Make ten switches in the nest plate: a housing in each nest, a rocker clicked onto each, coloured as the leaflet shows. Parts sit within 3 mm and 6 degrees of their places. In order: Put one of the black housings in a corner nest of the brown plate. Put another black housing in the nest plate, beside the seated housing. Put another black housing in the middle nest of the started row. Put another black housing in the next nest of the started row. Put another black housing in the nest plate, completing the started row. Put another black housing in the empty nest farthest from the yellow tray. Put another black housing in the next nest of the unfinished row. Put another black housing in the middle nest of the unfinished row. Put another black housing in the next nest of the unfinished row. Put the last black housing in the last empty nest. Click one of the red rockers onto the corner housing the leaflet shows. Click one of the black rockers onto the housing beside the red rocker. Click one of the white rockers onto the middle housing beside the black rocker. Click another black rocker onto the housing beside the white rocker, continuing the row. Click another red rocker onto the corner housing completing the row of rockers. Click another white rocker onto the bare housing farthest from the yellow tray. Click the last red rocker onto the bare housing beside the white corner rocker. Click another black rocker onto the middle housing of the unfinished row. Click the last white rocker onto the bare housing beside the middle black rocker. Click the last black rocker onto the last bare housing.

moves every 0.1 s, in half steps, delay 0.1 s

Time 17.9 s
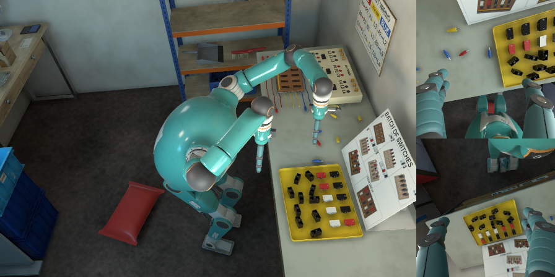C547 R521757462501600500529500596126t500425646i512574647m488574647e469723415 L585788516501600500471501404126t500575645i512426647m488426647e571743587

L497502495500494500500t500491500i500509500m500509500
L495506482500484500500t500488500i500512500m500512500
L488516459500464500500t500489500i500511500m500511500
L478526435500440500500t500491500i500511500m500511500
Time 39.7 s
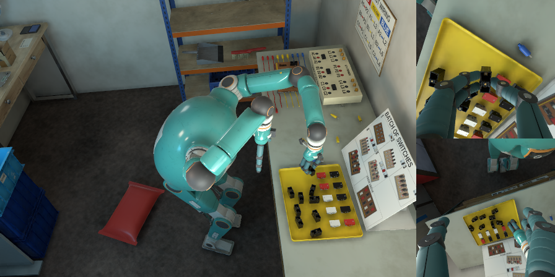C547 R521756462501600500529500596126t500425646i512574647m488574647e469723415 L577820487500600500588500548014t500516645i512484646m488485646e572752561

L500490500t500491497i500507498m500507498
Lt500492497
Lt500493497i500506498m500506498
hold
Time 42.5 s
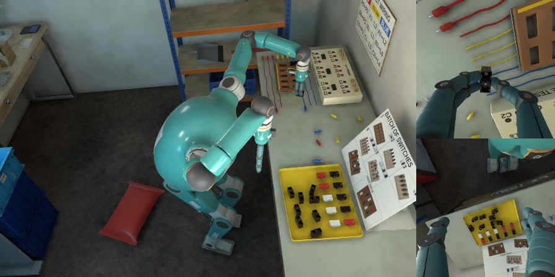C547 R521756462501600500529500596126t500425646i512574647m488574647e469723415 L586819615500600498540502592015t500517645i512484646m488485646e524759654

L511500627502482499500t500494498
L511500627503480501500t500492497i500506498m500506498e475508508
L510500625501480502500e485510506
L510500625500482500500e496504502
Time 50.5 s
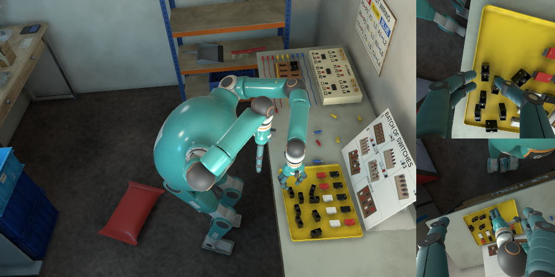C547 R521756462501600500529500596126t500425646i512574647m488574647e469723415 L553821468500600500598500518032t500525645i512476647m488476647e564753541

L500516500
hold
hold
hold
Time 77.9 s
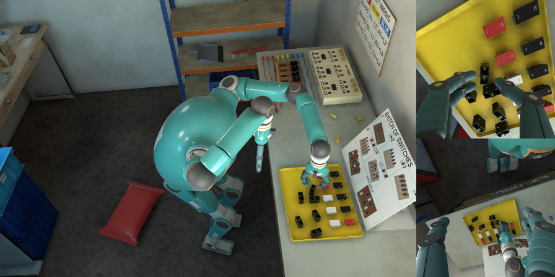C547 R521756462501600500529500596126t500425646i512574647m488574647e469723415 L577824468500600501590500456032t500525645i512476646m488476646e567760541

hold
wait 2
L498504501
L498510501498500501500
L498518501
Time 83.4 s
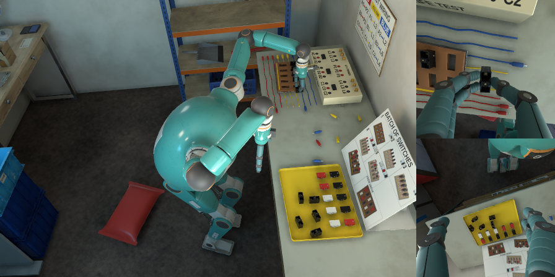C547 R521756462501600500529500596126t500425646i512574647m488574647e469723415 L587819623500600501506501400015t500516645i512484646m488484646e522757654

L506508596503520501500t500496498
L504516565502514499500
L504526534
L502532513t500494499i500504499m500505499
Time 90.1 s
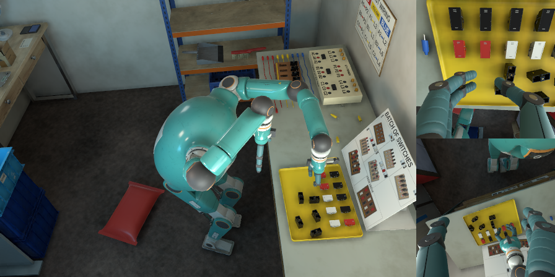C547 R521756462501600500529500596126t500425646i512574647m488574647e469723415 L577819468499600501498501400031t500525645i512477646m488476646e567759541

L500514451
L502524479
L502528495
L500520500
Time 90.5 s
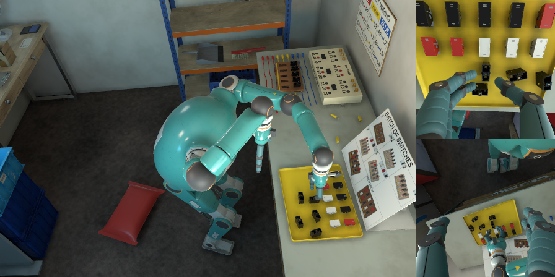C547 R521756462501600500529500596126t500425646i512574647m488574647e469723415 L576822456500600500498500400031t500525645i512477646m488476646e559764529

L500510500
hold
hold
hold
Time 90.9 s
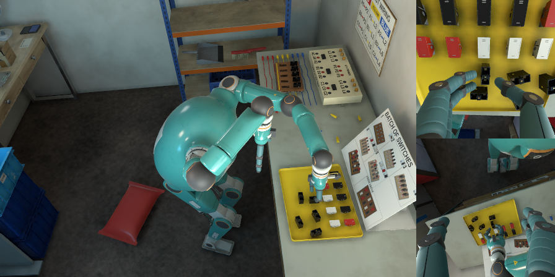C547 R521756462501600500529500596126t500425646i512574647m488574647e469723415 L576824456500600500498500400031t500525645i512477646m488476646e559765529

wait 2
L500506500501498502500
L500514500
L498520501
L498522501
L500522500
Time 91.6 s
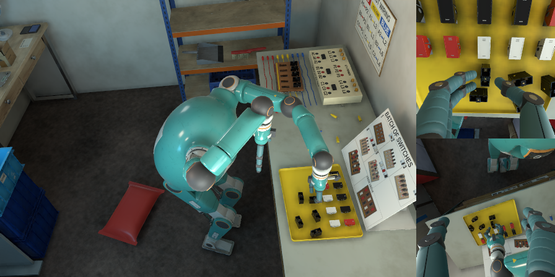C547 R521756462501600500529500596126t500425646i512574647m488574647e469723415 L576827456500600500498500400031t500525645i512477646m488476646e559766528

L500520500t500496500i500504500m500504500
L500514500m500505500
L500510500t500496500i500504500
Lt500496500i500505500m500505500
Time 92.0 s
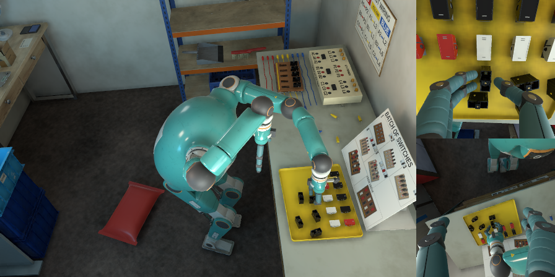C547 R521756462501600500529500596126t500425646i512574647m488574647e469723415 L576831456500600500498500400027t500522645i512479646m488478646e560769528

Lt500500501i500500501m500501500
Lt500492497i500506498m500506498
Lt500497500i500502500m500503500
Lt500491497i500507498m500507498
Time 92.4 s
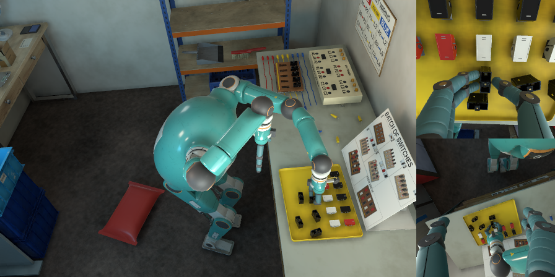C547 R521756462501600500529500596126t500425646i512574647m488574647e469723415 L576832456500600500498500400020t500519645i512482647m488482646e560769528

L500492500t500485494i500513496m500512496
L500484500t500479490i500517493m500516493
L500472500t500483492i500514494m500513494
L500462500t500485493i500513495m500513495
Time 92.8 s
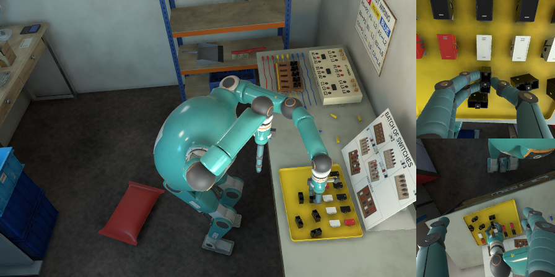C547 R521756462501600500529500596126t500425646i512574647m488574647e469723415 L576830456500600500498500400014t500515644i512485646m488485646e560768529

L500456500t500486494i500512496m500511496
L500458500t500487495i500511496
L500468500m500510497
L500480500t500488495i500511496
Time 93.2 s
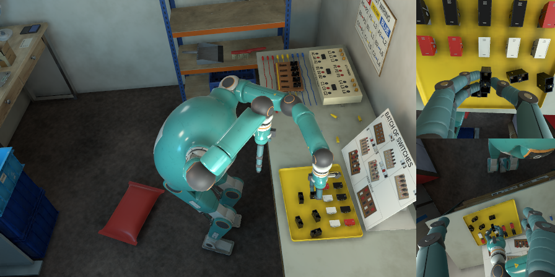C547 R521756462501600500529500596126t500425646i512574647m488574647e469723415 L576821456500600500498500400014t500515644i512485646m488485646e559764528

L500490500i500510497
Lt500489496m500509497
Lt500490496i500509497
Lm500508497
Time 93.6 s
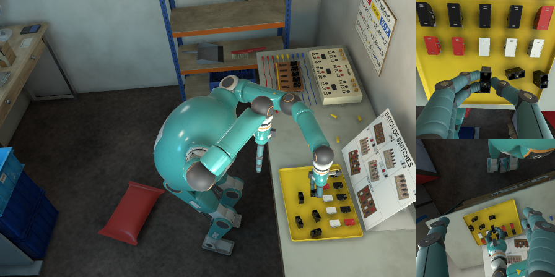C547 R521756462501600500529500596126t500425646i512574647m488574647e469723415 L576819456500600500498500400014t500516644i512484646m488485646e559762528

Lt500491497i500507498m500507498
L499500507500498500500t500492497
L501500520500492500500
L502500548500482500500t500493498m500506498
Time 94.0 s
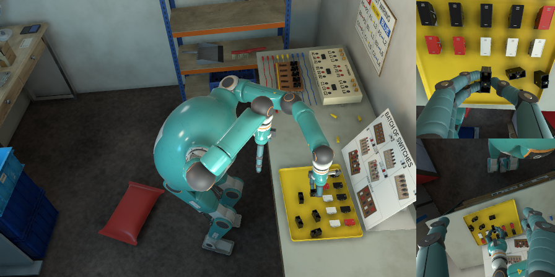C547 R521756462501600500529500596126t500425646i512574647m488574647e469723415 L576819458500600500501500400015t500516645i512484647m488484646e560762531

Re500500500 L502500578500470500500i500506498e550472584
L501500607501460502500t500494498m500505498
L499498622501456502500t500494498i500505498
L500500628501452502500t500495498i500504498m500504498
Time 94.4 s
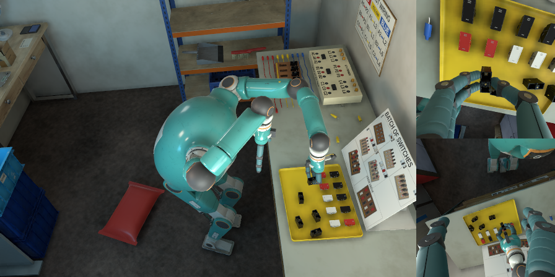C547 R521756462501600500529500596126t500425646i512574647m488574647e469723415 L576819475500600500523500403015t500516645i512484647m488485646e569757546

L501500630501452502500t500496499i500503499m500503499
L501500630501452502500
L501500630501452502500t500494498i500505499m500504499
L501500630501452502500i500505498e490482622
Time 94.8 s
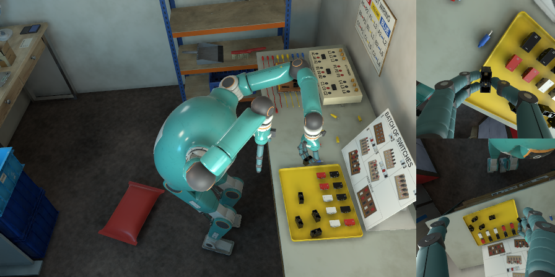C547 R521756462501600500529500596126t500425646i512574647m488574647e469723415 L576819503500600499556499417016t500517645i512484646m488484646e575753574

L501500630503452501500m500505499
L502498627503452501500
L501498630501450502500t500495498i500504499m500504499
L501500630501452502500
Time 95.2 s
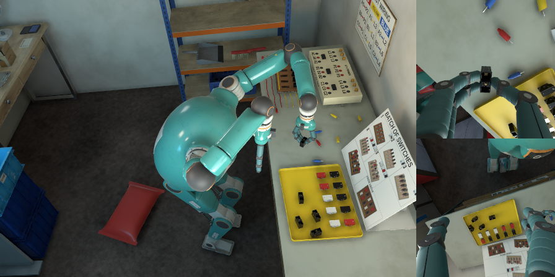C547 R521756462501600500529500596126t500425646i512574647m488574647e469723415 L576819531500600499582499442015t500517645i512484646m488484646e571750601

L500500628501452502500e439502617
L502500627501452502500t500496499i500504499m500503499e429504611
L502498627501454502500
L500500628503454501500
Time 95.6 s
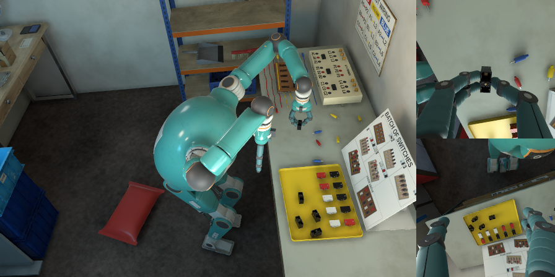C547 R521756462501600500529500596126t500425646i512574647m488574647e469723415 L576819562500600498598500479016t500517645i512484647m488484646e553752633

L500500628503452501500i500503499
L500500628501452502500t500497498i500502499m500502499
L501500630501452502500t500497499
L501500630502452499500
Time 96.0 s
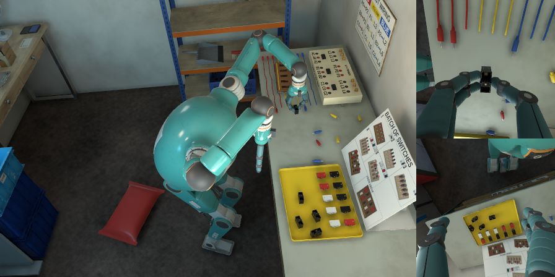C547 R521756462501600500529500596126t500425646i512574647m488574647e469723415 L576819586500600498599501510016t500517645i512484646m488484646e537755647

L501500630502452499500t500495499i500503499m500503499e406522541
L500500628501452502500t500492497i500506498m500506498e415524532
L500498628501454502500e426520522
L500498628501452502500t500493498i500505499e432512517
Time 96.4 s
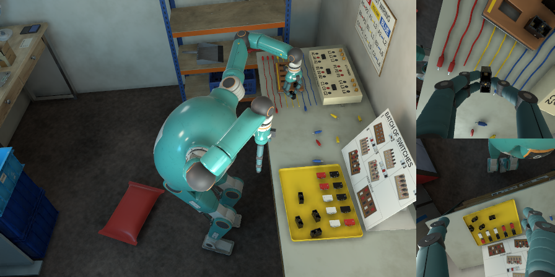C547 R521756462501600500529500596126t500425646i512574647m488574647e469723415 L576819614500600498589501545015t500516645i512484646m488484646e517760656

L500500628501452502500t500495498m500505499e443508511
L500500628502452499500e456508507
L501500630503452501500m500504499e466506504
L500500628501452502500t500496499i500503499e479502502
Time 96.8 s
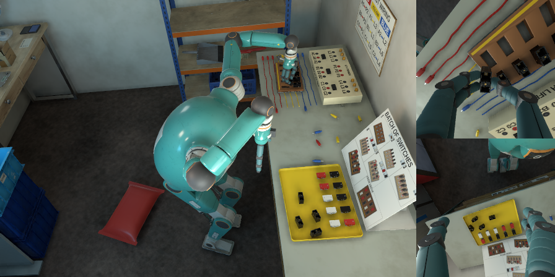C547 R521756462501600500529500596126t500425646i512574647m488574647e469723415 L576818641500600498568502574015t500517645i512484647m488484647e504762659

L500500628501454502500t500497499m500503499e491500500
L501500630502452499500i500502499e500500500
L502500627503452501500t500497499m500502499
L502500623503454501500
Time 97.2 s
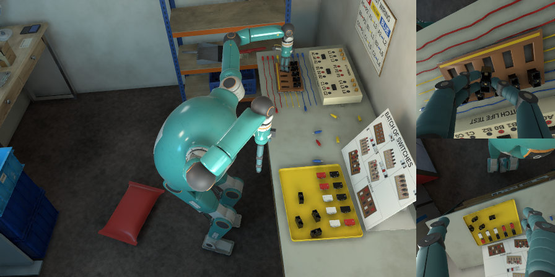C547 R521756462501600500529500596126t500425646i512574647m488574647e469723415 L576819669500600497538503593016t500517645i512484647m488484647e502763659

L502502614503458501500
L503510589502468499500
L502520557502478499500t500496498i500503499m500503499e529508499
L503528528502490499500t500495498m500504499
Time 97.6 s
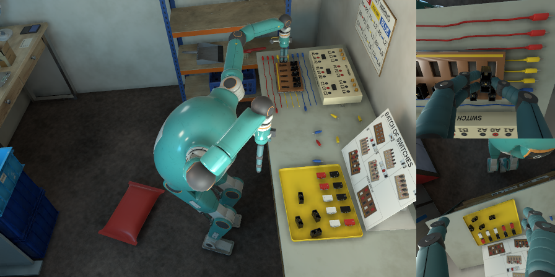C547 R521756462501600500529500596126t500425646i512574647m488574647e469723415 L576821692500600497509503600016t500517645i512484647m488484646e511762658

L503532510502496499500i500504499
L501526502t500494498i500505498m500505498
L500516500t500493498m500506498
hold
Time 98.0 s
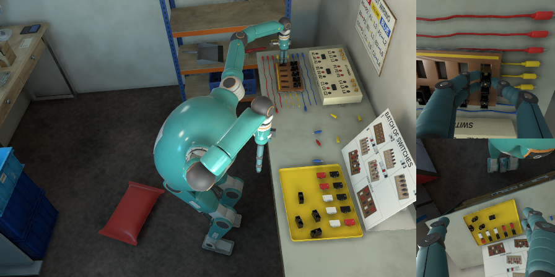C547 R521756462501600500529500596126t500425646i512574647m488574647e469723415 L576826693500600497507503600015t500517645i512484646m488484646e512762658

hold
Li500505499
hold
Lt500494498i500504499m500504499
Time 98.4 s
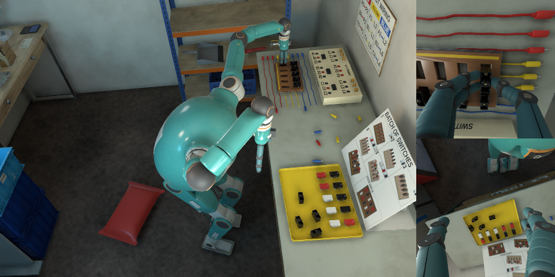C547 R521756462501600500529500596126t500425646i512574647m488574647e469723415 L576826693500600497507502600015t500516645i512484647m488484646e511762658

Lt500495498
Lt500496499
Li500503499m500503499
Li500504499m500504499
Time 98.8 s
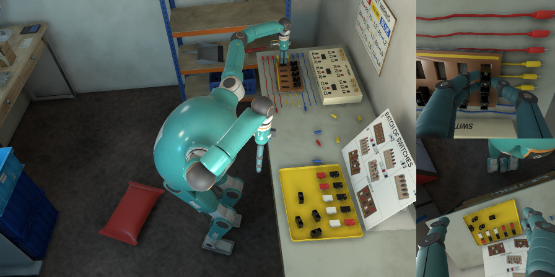C547 R521756462501600500529500596126t500425646i512574647m488574647e469723415 L576826693500600497507503600015t500517645i512484647m488484646e511762658

L500502500t500491497i500507498m500507498
L500504500t500487495i500509497m500510497
L500506500501500502500
L500508500t500488495i500509497
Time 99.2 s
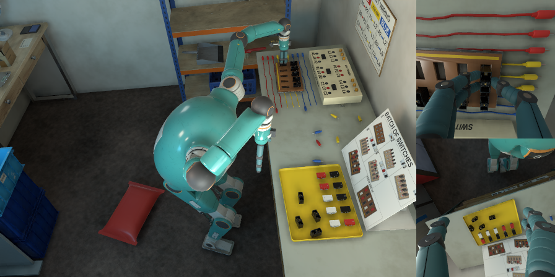C547 R521756462501600500529500596126t500425646i512574647m488574647e469723415 L576827693500600498507502600014t500516645i512484647m488485646e511762658

L500508500t500490496m500509497
L500510500i500508497m500508497
L500512500t500491496
L500512500i500507498
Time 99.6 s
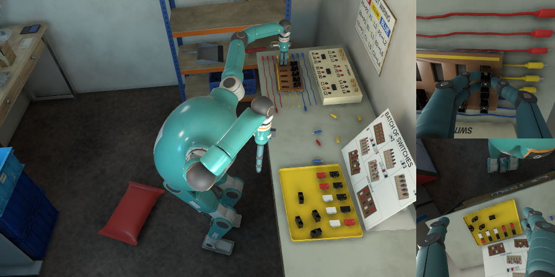C547 R521756462501600500529500596126t500425646i512574647m488574647e469723415 L576829693499600498507502600014t500516645i512484647m488485647e512762658

L500510500t500491497
L500510500t500490496
Lt500489496i500509497m500509497
hold
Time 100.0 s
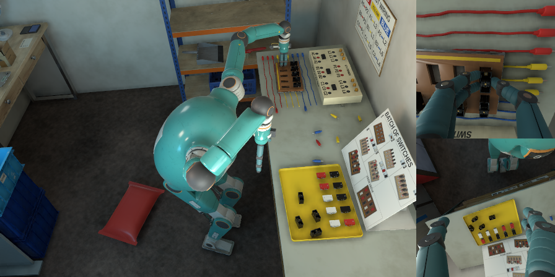C547 R521756462501600500529500596126t500425646i512574647m488574647e469723415 L576831693499600498507502600014t500516645i512484647m488485646e512763658

Li500508497
Lm500508497
Lt500492497i500506498m500506498
Lt500497499i500502499m500502499
Lt500501500i500499500m500499500
Lt500502500i500498500m500498500
Lt500503500i500497500m500497500
L500500500t500504500i500496500m500496500
Lt500506500i500494500m500494500
hold
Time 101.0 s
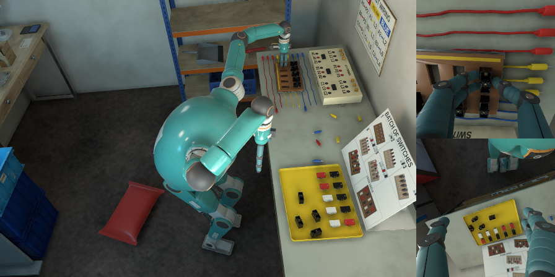C547 R521756462501600500529500596126t500425646i512574647m488574647e469723415 L576831693499600498507502600022t500520645i512481647m488481646e512763658

hold
L500492500t500502500i500498500m500498500
L500482500
L500462496500502500500
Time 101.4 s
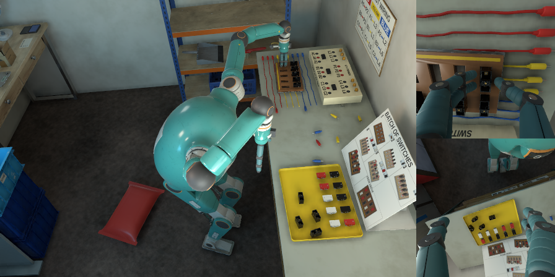C547 R521756462501600500529500596126t500425646i512574647m488574647e469723415 L576830693499600498507502600031t500524645i512477647m488477647e512762658

L499448489500508500500
L498450465500520500500
L498464438500536500500e467504506
L496480408500552500500e458510506
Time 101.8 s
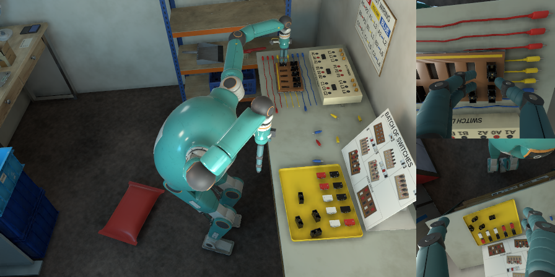C547 R521756462501600500529500596126t500425646i512574647m488574647e469723415 L576820688499600498518502598032t500525645i512476647m488476647e509761658

L494494384499566498500e460508505
L492500374499572498500e468506503
L492500371497574499500e481506503
L492502371498574501500e494504501
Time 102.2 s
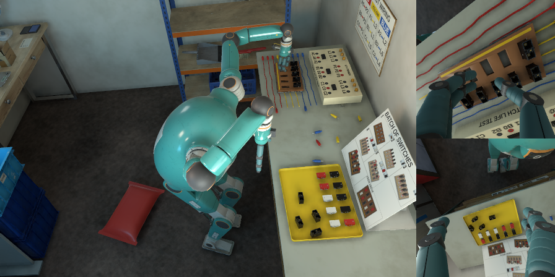C547 R521756462501600500529500596126t500425646i512574647m488574647e469723415 L574818664500600499562501578032t500525645i512476647m488476647e501763659

L494502370497574499500e509504500
L493502369497574499500e520502499
L493500369497574499500e530498498
L492500371498574501500e543494496
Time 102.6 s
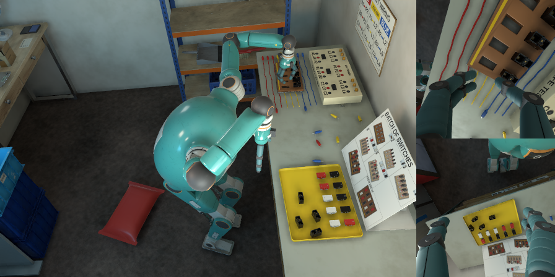C547 R521756462501600500529500596126t500425646i512574647m488574647e469723415 L573819636500600499594500534032t500525645i512476647m488476647e501763659

L492500371498574501500e554492492
L493500369497574499500e565488487
L493502369497572499500
L492500371497572499500
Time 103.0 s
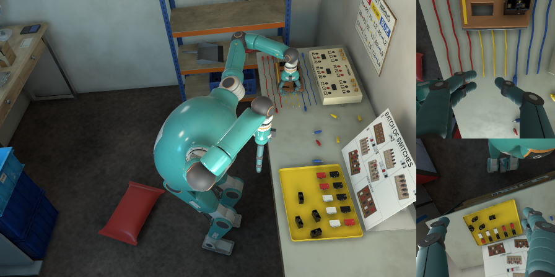C547 R521757462500600500529500596126t500425646i512574647m488574647e469723415 L571818608500600499598500480032t500525645i512476647m488476647e513762658

L491500372498574501500
L492500371500574500500
L492502371499572498500
L492502371497572499500e603468420
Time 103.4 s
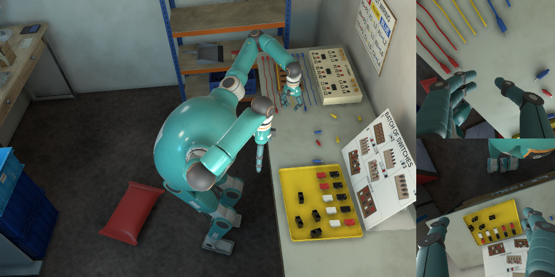C547 R521756462501600500529500596126t500425646i512574647m488574647e469723415 L570818581500600500573500432032t500525645i512476647m488476647e534756649

L492500369497574499500e600468406
L492498371499574498500e593472396
L491502372498574501500e584482387
L492500371498572501500e574486381
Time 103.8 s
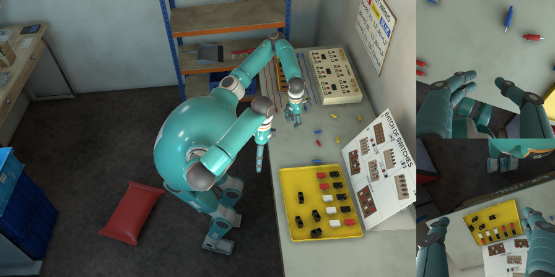C547 R521757462500600500529500596126t500425646i512574647m488574647e469723415 L568819553500600500526500403032t500525645i512476647m488476647e556750629

L492500371497572499500e562492376
L492500371497574499500e550496373
L492500371499574498500
L492500371499574498500
